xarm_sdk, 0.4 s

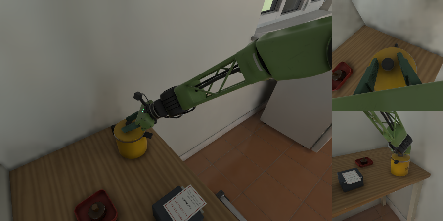R 1110 -97 142, 77 26 -58, 32 -95 0, 48. Base. Camera 746 299 660, 32 -69 -65, -90 -43 1
arm.set_servo_cartesian([1109.8, -96.9, 141.6, 180.0, -54.6, 18.6])
arm.set_gripper_position(396)
base.move(0.0, 0.0, 0.0)

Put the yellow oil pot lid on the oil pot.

arm.set_servo_cartesian([1073.7, -109.4, 194.4, 180.1, -54.6, 18.5])
arm.set_gripper_position(742)
base.move(0.1, -0.1, 0.0)
